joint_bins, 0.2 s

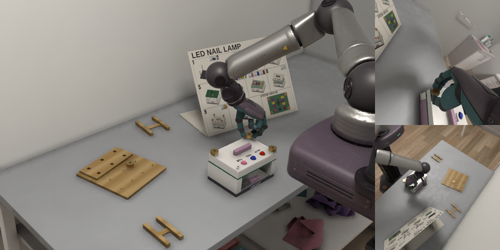R joints 43 81 59 94 92 -95 -7, 471 -123 109, 1 0 -100, -58 -82 -1, 18, tips 13 30 124, 24 62 125, 6 63 124, -10 40 61, -21 40 55. Torso joints 814. Base. Camera -356 961 891, 62 -61 -49, -69 -73 3

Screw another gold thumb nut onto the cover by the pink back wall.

134 138 137 102 162 121 179 7 128 128 128 128 128 128 128 128 128 128 128 127 128 128 127 128 128 128 128
